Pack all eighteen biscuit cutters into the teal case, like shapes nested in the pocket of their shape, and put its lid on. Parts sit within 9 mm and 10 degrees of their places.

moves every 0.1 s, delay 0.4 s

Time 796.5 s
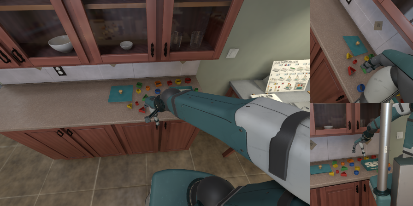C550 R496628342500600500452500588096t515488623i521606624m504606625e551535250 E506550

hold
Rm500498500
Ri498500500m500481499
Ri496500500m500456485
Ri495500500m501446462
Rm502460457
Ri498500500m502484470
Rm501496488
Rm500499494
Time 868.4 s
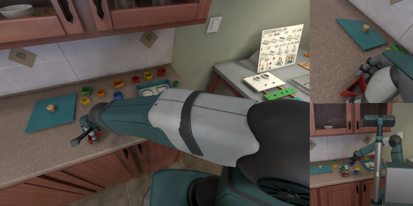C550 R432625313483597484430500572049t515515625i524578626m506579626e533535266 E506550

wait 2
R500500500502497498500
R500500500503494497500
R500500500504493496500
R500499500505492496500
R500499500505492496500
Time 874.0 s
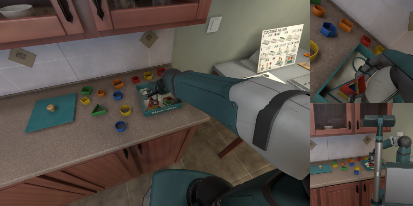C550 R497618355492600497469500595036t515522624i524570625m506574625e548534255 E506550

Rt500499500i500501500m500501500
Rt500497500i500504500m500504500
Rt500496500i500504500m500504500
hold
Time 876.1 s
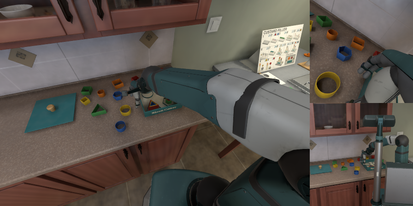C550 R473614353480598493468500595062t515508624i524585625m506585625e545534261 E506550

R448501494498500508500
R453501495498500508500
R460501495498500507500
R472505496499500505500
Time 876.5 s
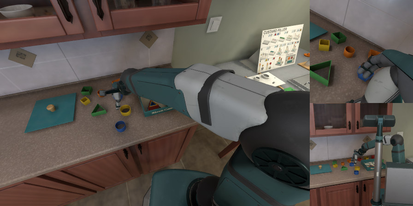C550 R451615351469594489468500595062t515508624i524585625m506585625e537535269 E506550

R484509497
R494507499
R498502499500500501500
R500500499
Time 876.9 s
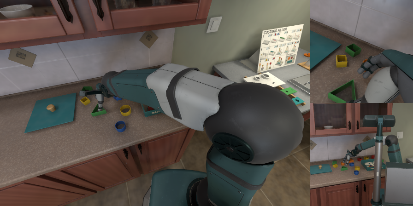C550 R432615349460591486467500595062t515508624i524585625m506585625e529537275 E506550

hold
R500501500
R500508500
R501515500
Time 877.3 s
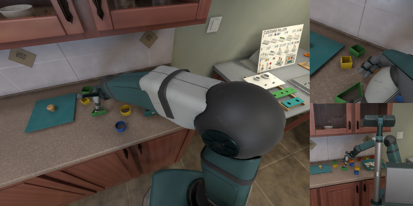C550 R430617349459590486467500594062t515508624i524585625m506585625e526538277 E506550

R501518500
R500517500
R500511500
hold
hold
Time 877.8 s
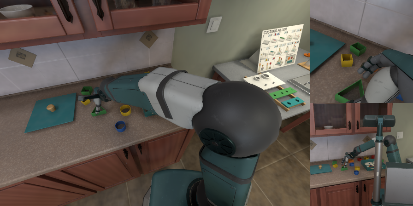C550 R430621349459590486467500595062t515508624i524585625m506585625e525539278 E506550

Rt500507500i500495500m500495500
hold
Ri500495500m500495500
Rt500504500i500495500m500495500
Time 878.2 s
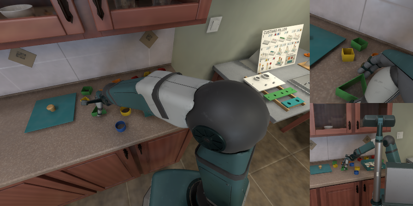C550 R430625349459590486467500595062t515508624i524585625m506585625e523539279 E506550

Rt500499500i500499500m501500500
Rt500501500
Rt500503500m500499500
Rt500503500i500499500
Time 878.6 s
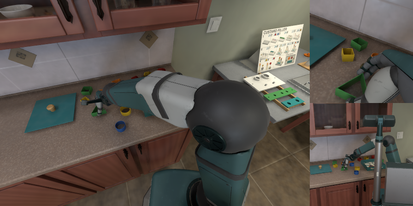C550 R430625349459590486467500595051t515514624i524580625m506580625e524539279 E506550

hold
Ri500498500
Rm500499500
hold
R500500500501498498500
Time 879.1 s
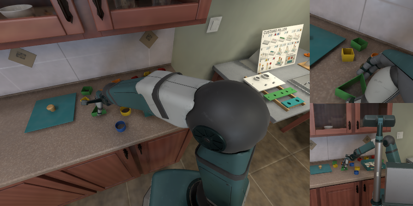C550 R430625349459590486467500595049t515515625i524579625m506579625e524539279 E506550

R499500500502495495500
R498499500503491492500
R498499499504488490500
R498499499505487490500
R498499499506487490500
R498499500506486491500
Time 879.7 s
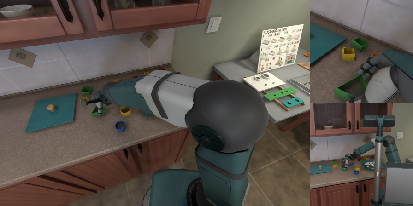C550 R430625349462591486464500593049t515515625i524579625m506579625e523540279 E506550

R497499500506486491500t500502500i500499500m500498500
R498500499506486492500
R498500498507486492500
R499500498507486493500t500503500i500498500
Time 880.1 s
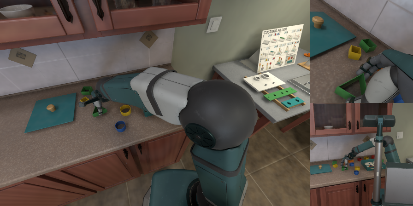C550 R430625349479597487448500585048t515515625i524578625m506579625e521541280 E506550

R499500499507486493500
R499500499507487494500
R499499498506490496500
R499494499
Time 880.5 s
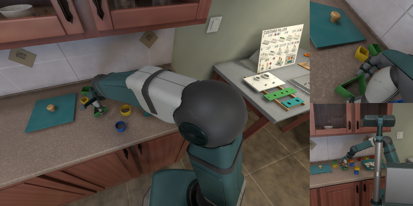C550 R429625349493600494431500572047t515516625i524578625m506578626e519541281 E506550

R500488500499502501500
R501483501496507503500
R501480501494510504500
R501480501494510504500
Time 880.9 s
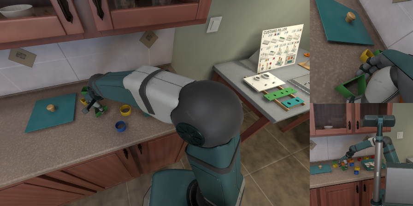C550 R429625349502600503419500558046t515516625i524577625m506578626e519542281 E506550

R503481501495510505500
R512485502496509504500
R523491503497508503500
R536495504499508501500
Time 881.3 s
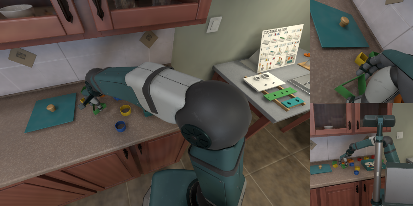C550 R429619349499600499424500564046t515516625i524577625m506578626e520541280 E506550

R546499505499508500500
R553500506500509500500
R556501507500509500500
R557501507500510499500
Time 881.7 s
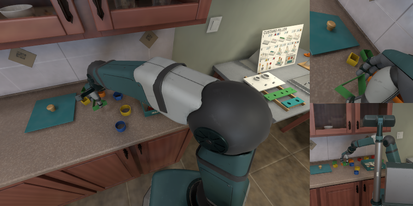C550 R434612349493600494433500574046t515516625i524577625m506578626e525539278 E506550

R557500507500510499500
R558500507500511499500
R558501507500512499500
R556501508500512499500
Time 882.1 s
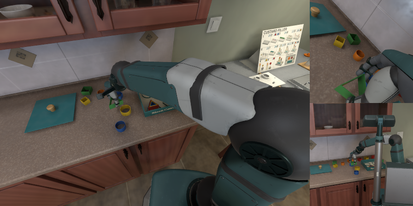C550 R455612351491599494443499582046t515516625i524577625m506578626e536535270 E506550

R552501507500511499500
R542501506500509499500
R531500505500507499500
R518500504
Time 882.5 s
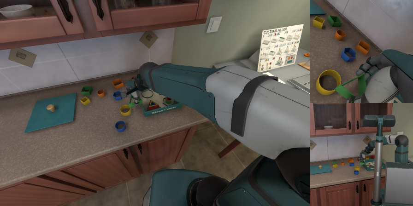C550 R475612353490599496455499589046t515517625i524577625m506578626e545534261 E506550

hold
R504500501
hold
hold
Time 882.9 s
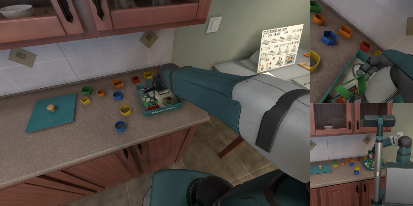C550 R493613355490599497469499595046t515517625i524577625m506578626e548534254 E506550

hold
R500506500500499499500
R500512499500498498500
R500513499
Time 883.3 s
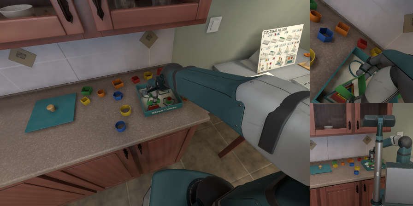C550 R497613355490599497471500596046t515517625i524577625m506578626e549534253 E506550

R500511500
R500512500
R500513500
R500512500
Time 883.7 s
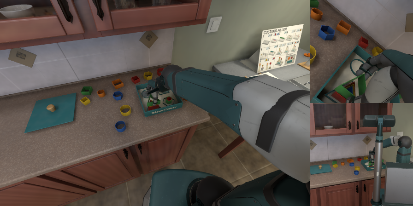C550 R497615355492600497469500595046t515517625i524577625m506578626e548534254 E506550

R500511500t500501500
R500507500i500499500
Rt500499500i500501500m500501500
R500500499t500497500i500504500m500504500
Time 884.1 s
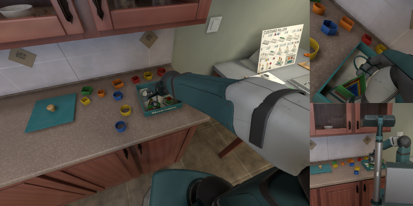C550 R497621355492600497469500595046t515517625i524577625m506578626e547534256 E506550

Rt500496500i500505500m500505500
R500500500t500496500
Rm500501500
Rt500496500
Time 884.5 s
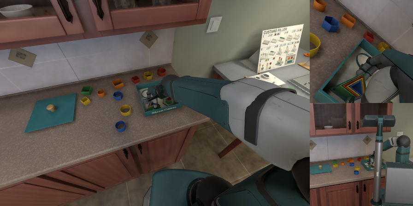C550 R497624355492600497469500595047t515516625i524578626m506578626e547534258 E506550

hold
Rt500496500
Rt500495500
hold
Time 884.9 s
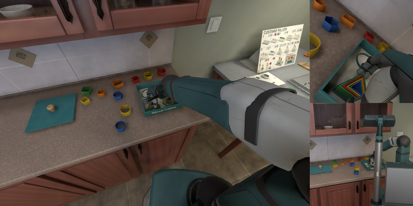C550 R497624355492600497469500595054t515514625i524582626m506583626e547534258 E506550

hold
R500489499t500495499
R500479499
R500475500t500498500
R500478501t500502500
R500487500
R500495500
R500499500
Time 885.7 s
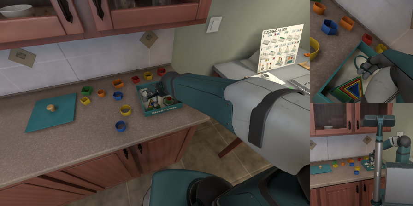C550 R497619355492600497469500595059t515509624i524582626m506583626e547534256 E506550

Rt500501500
Ri499500500
Rt500498501i498503501m500495498
Rt500491501i496511501m499481489
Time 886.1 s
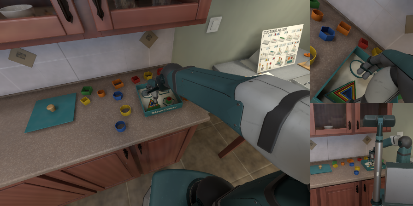C550 R497613355492600497469500595057t515510624i524582626m506583626e548534254 E506550

Rt500483500i494518499m499468472
Rt501481498i494518497m500469461
Ri495512497m501482463
Rt500493498
hold
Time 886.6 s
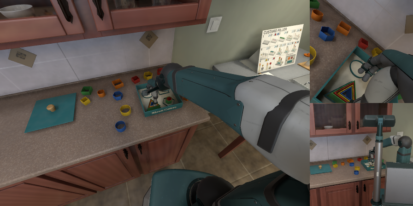C550 R497613355492600497469500595060t515505625i521591627m505568618e548534254 E506550

Rm500500497
R501500500t500508501i500492502
R509500503501499498500t500517502i500482502
R519501506502498495500t500516501i500483501
